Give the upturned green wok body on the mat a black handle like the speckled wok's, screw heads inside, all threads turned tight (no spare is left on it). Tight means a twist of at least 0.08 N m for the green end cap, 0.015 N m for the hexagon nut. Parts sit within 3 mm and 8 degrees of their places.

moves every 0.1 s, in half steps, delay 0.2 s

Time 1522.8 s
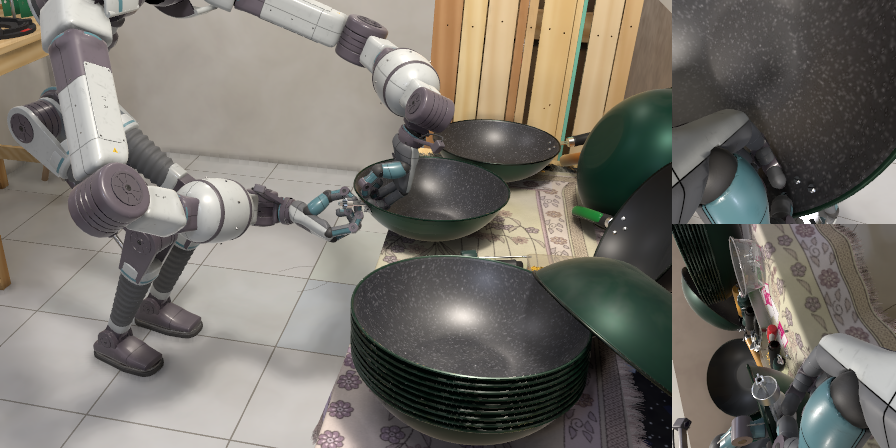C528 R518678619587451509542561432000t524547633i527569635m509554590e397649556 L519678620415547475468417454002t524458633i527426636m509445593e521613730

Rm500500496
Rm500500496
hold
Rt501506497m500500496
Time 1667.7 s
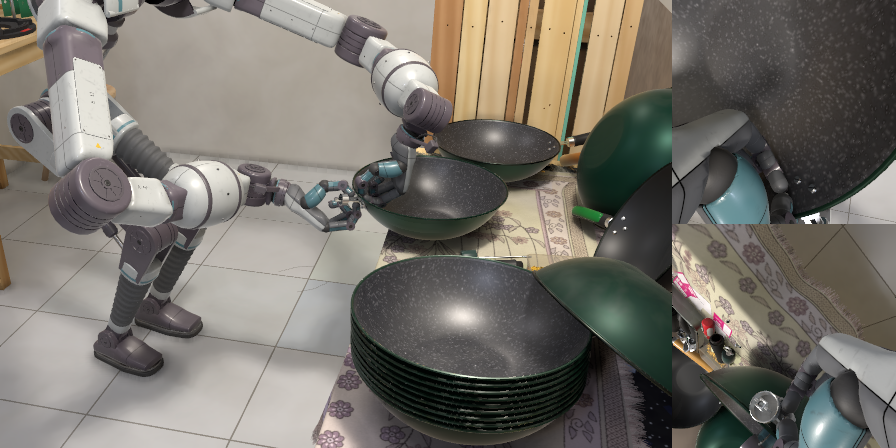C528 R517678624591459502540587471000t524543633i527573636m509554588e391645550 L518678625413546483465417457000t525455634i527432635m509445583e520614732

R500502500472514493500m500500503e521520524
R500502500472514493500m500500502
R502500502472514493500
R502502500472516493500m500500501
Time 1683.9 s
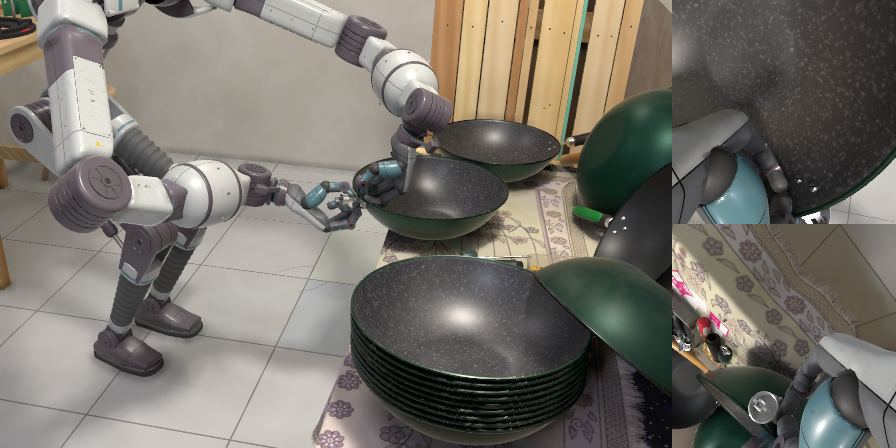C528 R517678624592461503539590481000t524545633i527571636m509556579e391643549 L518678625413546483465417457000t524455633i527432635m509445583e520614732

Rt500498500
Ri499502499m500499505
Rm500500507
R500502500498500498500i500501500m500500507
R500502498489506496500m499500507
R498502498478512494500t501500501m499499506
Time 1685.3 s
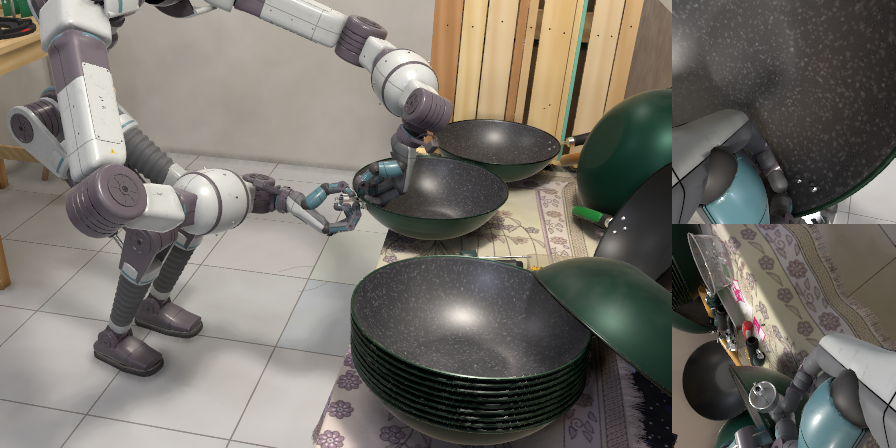C528 R517678623589454503539572442000t524544633i527573636m508554593e397651558 L518678625413546483465417457000t524455633i527432635m509445583e520614732

R504500501472514493500
R504500499474514493500
R502500500485510495500 Li500502499
hold
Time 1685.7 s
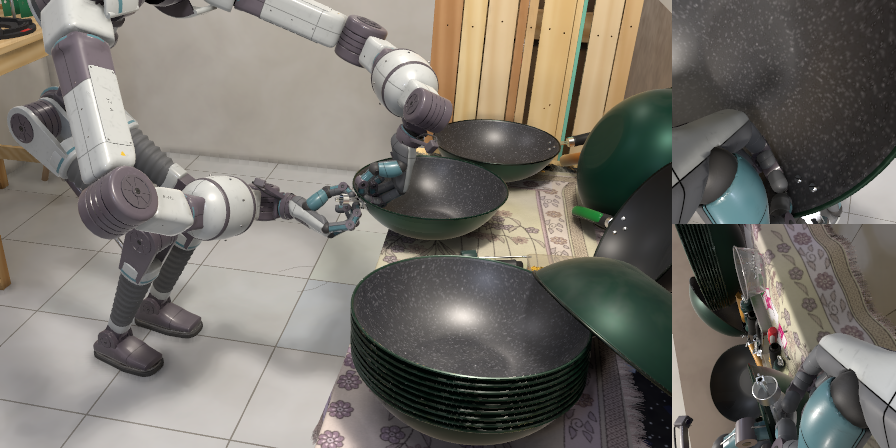C528 R517678623587451505535555425000t524544633i527573635m508554593e401654563 L518678625413546483465417457000t524455633i527432635m509445583e520614732

hold
Rt500502500i500498500
R502500500500498500500t500505500i501495500
hold
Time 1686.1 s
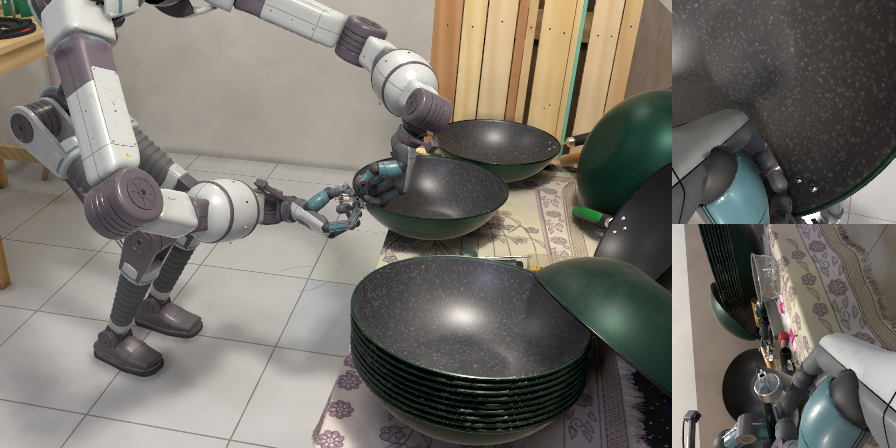C528 R517678623586450504534551421000t524544633i527573636m508554593e401654563 L518678625413546483465417457000t524455633i527432635m509445583e520614732

R500498500t499501500i500495500
Rt500501499i500499499
Rt500503497i500496497m500500498
Rt501506497i501494496m500499496
Rt501506497i501493496
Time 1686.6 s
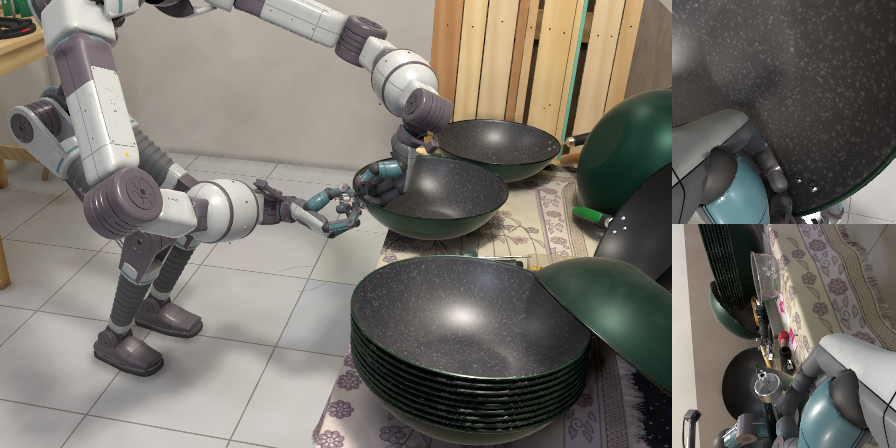C528 R517678623586450505534551421000t524546633i527570636m508554593e401654563 L518678625413546483465417457000t524455633i527432635m509445583e520614732

Rt501507497m500500496
Rm500500496
Rm500500496
Rm500500496
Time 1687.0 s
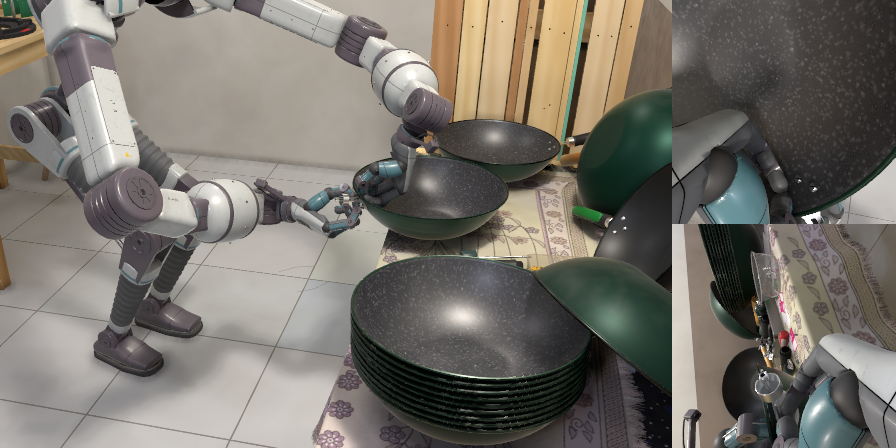C528 R517678623586450505534551421000t524546633i527570636m508554587e401654563 L518678625413546483465417457000t524455633i527432635m509445583e520614732

R500500500502500502500
R500500500513494504500m500500496
R500500502528488507500e490486480
R500500502534484507500m500500497
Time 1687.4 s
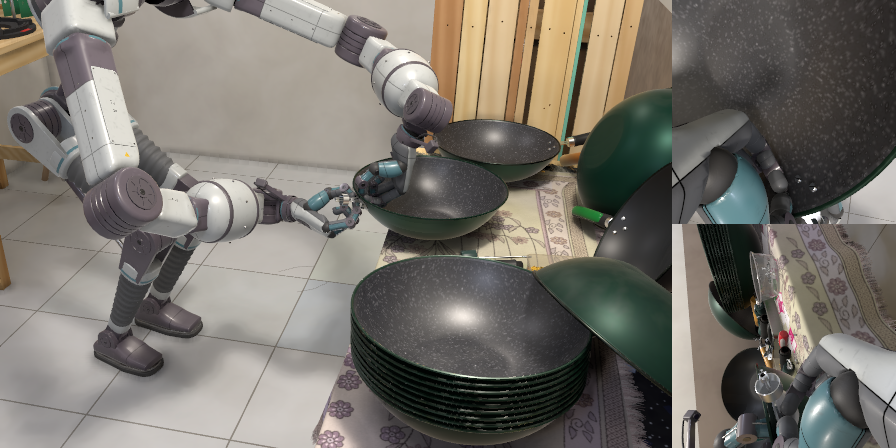C528 R517678623587451504536557426000t524546633i527569636m508554582e401654562 L518678625413546483465417458000t524455633i527432635m509445583e520614732

R500500502534482507500m500501498
R500498502535482509500
R498498502535482509500m500502498
R498498500534482507500
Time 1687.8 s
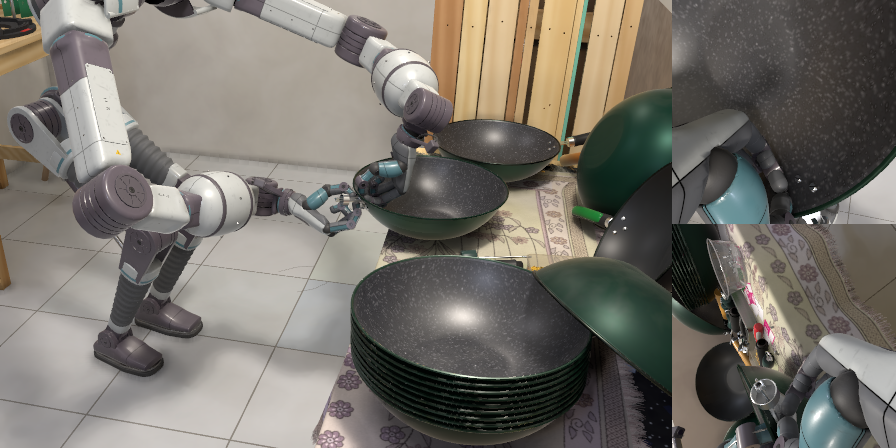C528 R517678624589454502539574446000t523546633i527569635m508555580e397650557 L518678625413546483465417457000t524455633i527432635m509445583e520614732

R500498500532482508500
R500498500533484510500e485470468
R498498500532484508500
R498498500519490504500
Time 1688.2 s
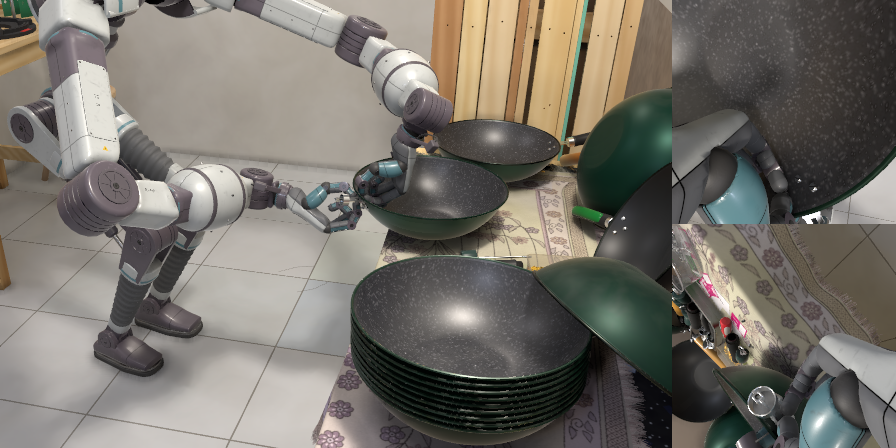C528 R517678624591459502540587472000t523547633i527569636m508556578e393645551 L518678625413546483465417457000t524455633i527432635m509445583e520614732

hold
hold
Rt502505498i501495497
Rt500502499i500498499
Rt500499500i500501500
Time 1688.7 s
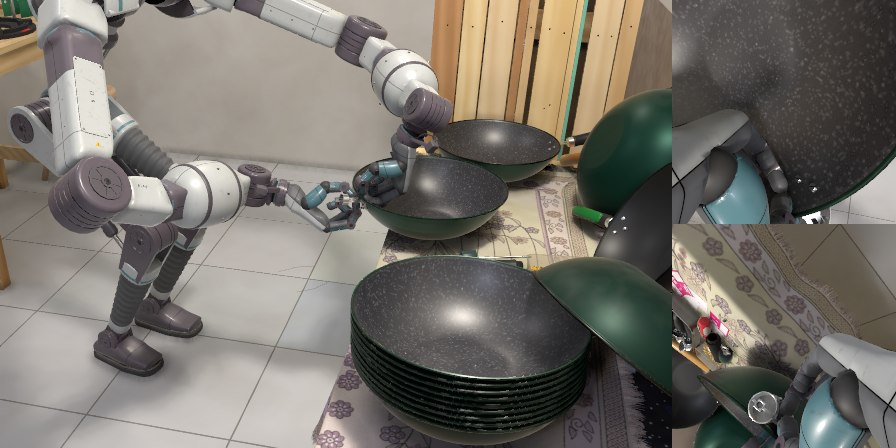C528 R517678624592460503540590481000t523547633i527569636m508556578e391643549 L518678625413546483465417457000t524455633i527432635m509445583e520614732

hold
Rt500498500i500501500
Rt500498500i500502500
Rt500497500i499503500
Rt500498500m500499503
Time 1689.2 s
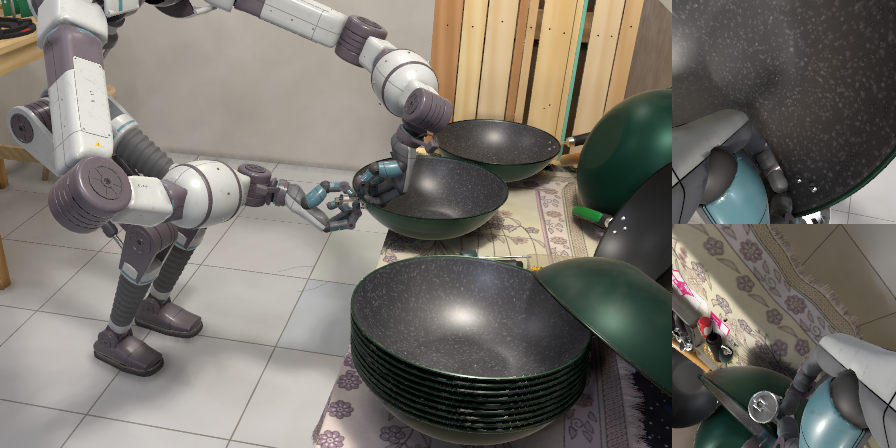C528 R517678624592460503540590481000t523545633i527571636m508556578e391643549 L518678625413546483465417457000t524455633i527432635m509445583e520614732

R502500500498500500500t501499500i500502500m500498508
R500502500489506498500m500498509
R500502500478510494500m500500508
R500504500472514493500m500500505
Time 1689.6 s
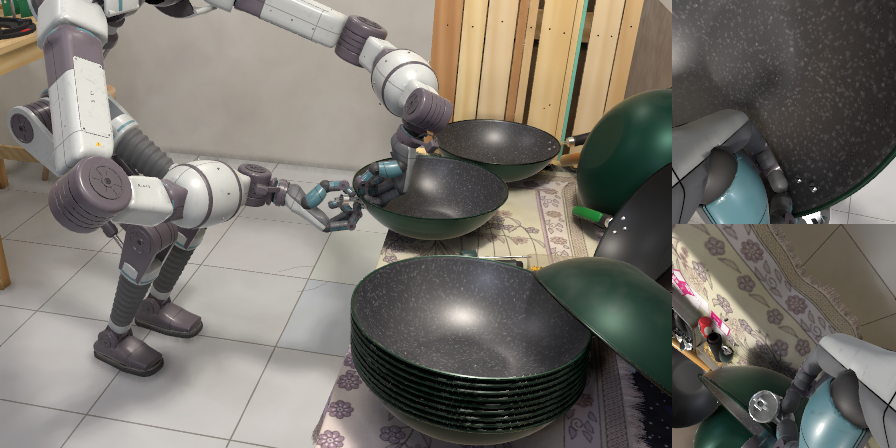C528 R517678624592460503540589477000t524543633i527573636m508554585e392643549 L518678625413546483465417457000t524455633i527432635m509445583e520614732

R500502498470514494500m500500504
R498502500472514493500m500500503
R500502500472514493500
R502502500472514491500e521518524
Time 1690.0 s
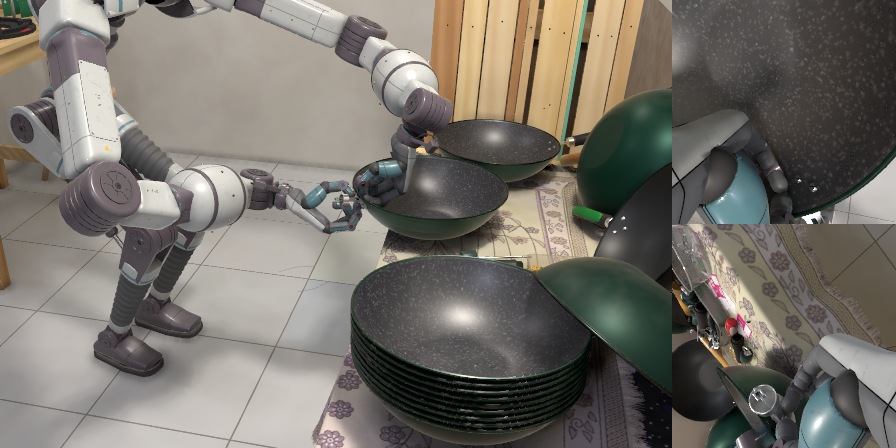C528 R517678624590456503540578452000t524543633i527574636m508554591e395648554 L518678625413546483465417457000t524455633i527432635m509445583e520614732

R502502498472514491500m500500501
R502500500472514493500
R502500502472514493500
R504500501472514491500i499500500
